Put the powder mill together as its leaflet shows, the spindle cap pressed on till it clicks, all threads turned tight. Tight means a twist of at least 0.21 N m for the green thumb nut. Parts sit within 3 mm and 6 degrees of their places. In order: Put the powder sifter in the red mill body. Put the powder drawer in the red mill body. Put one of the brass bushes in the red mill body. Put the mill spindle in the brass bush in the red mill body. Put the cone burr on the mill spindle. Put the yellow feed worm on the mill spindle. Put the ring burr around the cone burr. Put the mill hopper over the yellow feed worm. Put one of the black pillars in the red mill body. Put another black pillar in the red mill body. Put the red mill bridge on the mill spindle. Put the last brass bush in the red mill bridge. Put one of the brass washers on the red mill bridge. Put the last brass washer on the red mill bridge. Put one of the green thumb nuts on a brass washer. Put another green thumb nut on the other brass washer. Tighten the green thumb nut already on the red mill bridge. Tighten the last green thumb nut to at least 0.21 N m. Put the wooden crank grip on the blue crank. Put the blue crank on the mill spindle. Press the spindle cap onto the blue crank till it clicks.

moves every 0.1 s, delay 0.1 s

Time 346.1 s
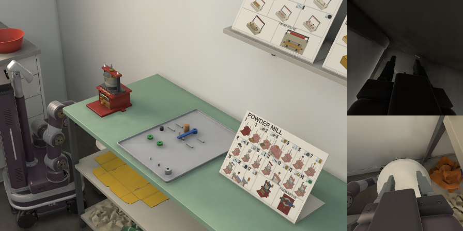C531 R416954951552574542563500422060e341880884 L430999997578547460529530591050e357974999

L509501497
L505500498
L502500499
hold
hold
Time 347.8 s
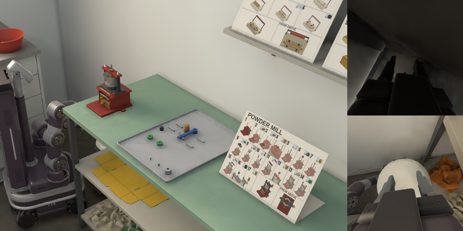C531 R416954951552574542563501422060e341880884 L433999996579547460528530591049e358977999

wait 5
L500500499
hold
L499500499
L498500500
L497500500
L496500501
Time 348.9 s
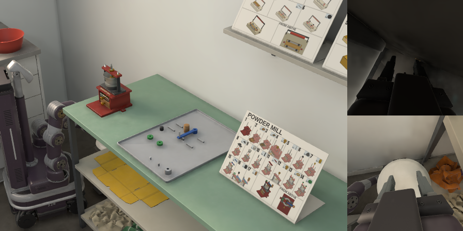C531 R416954951552574542563500422060e341880884 L433999997579547460528530591050e358977999

L495500501
L495500501
L494501501
L494500501
L494500501
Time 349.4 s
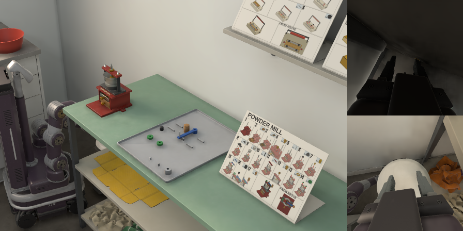C531 R416954951552574542563501422060e341880884 L431999997579547460529530591050e357976999

L494501501
L493501501
L493500501
L494501501
L495501501
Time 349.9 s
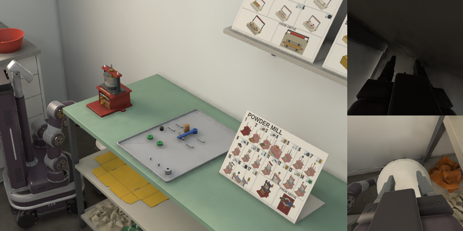C531 R416954951552574542563500422060e341880884 L428999998579547460529530591050e356975999

L495501501
L496500500
L497500500
L498501500
hold
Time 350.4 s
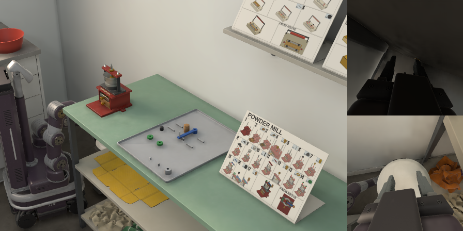C531 R416954951552574542563500422060e341880884 L426999999579547460529530591050e355975999

hold
hold
L498500500
L496500500
L495501500
L495501500
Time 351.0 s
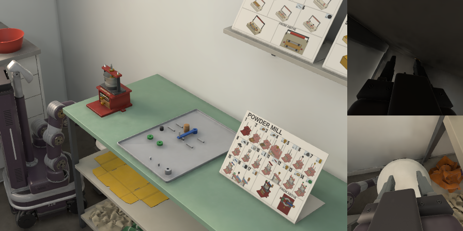C531 R416954951552574542563500422060e341880884 L425999999579547460529530591050e355975999

L494501501
L493500501
L492500500
L492501500
L492501501
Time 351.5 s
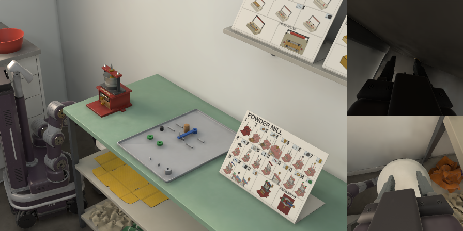C531 R416954951552574542563500422060e341880884 L422999999579547460528530591050e354974999

L492501500
L492500500
L492500501
L492500501
L492500500
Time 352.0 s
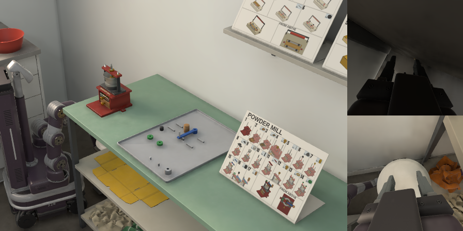C531 R416954951552574542563500422060e341880884 L419999999579547460529530591050e353973999

L492500500
L492500501
L492500501
L492500501
L492500501
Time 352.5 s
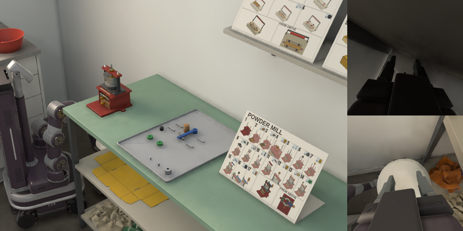C531 R416954951552574542563500422060e341880884 L415999999579547460529530591050e351972999

L492500501
L492500501
L493500501
L494500500
L495500500
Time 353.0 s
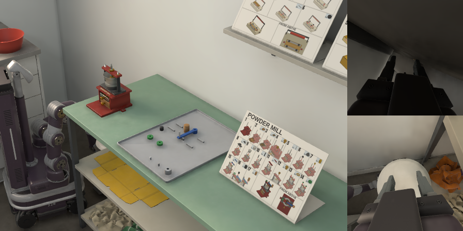C531 R416954951552574542563500422060e341880884 L411999999579547460529530591050e350971999

L495500500
hold
L498500500
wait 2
L500496500
L502493500500499501500
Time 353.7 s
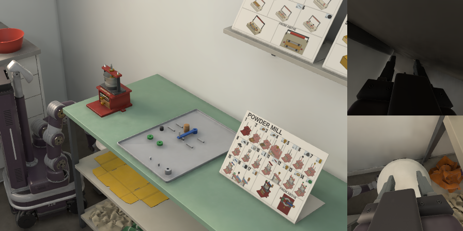C531 R416954951552574542563500422060e341880884 L410999999579547460529530591050e349971999

L509493499501498501500
L515496497501496502500
L518498496501495503500
L519498497501494504500
L519498497501495503500
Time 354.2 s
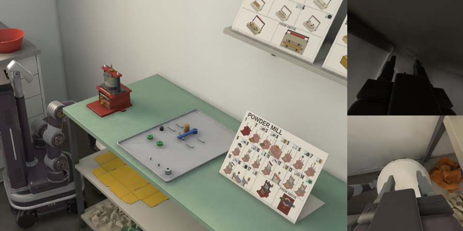C531 R416954951552574542563500422060e341880884 L416999999579551465522530593050e354967999

L517499497501497502500
L514501497501498501500
L510501498
L506500499
hold
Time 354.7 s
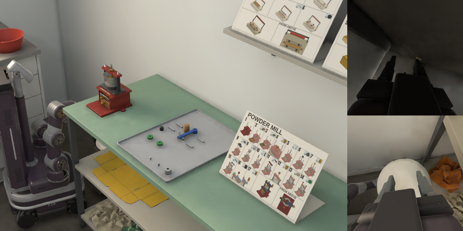C531 R416954951552574542563500422060e341880884 L423999998579553469517529594050e357968999

hold
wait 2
L500500500
L500501500
L500502500
hold
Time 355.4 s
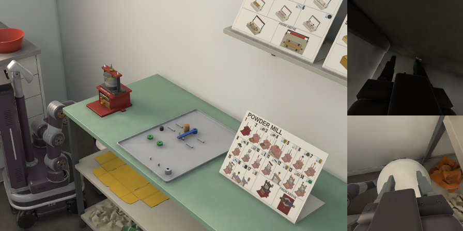C531 R416954951552574542563500422060e341880884 L424999998579553469517529594050e357969999

L500501500
L500501500
L500501500
L500501499
L500502499
L500499500
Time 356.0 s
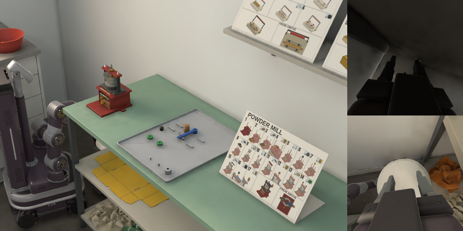C531 R416954951552574542563501422060e341880884 L424999998579553469517529594050e357969999

hold
hold
hold
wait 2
L499500499
hold
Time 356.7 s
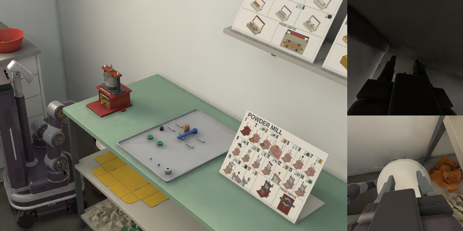C531 R416954951552574542563500422060e341880884 L424999998579553469517529594050e357969999

L499501499
L499501500
L497501500
L496501501
L496501501
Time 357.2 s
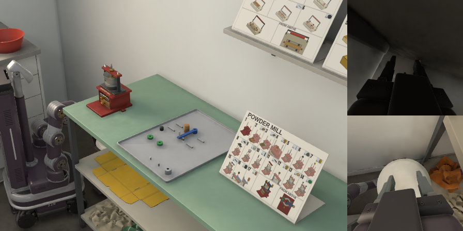C531 R416954951552574542563501422060e341880884 L423999998579553469517529594049e356969999

L496501501
L495501501
L494501501
L494501501
L494501501
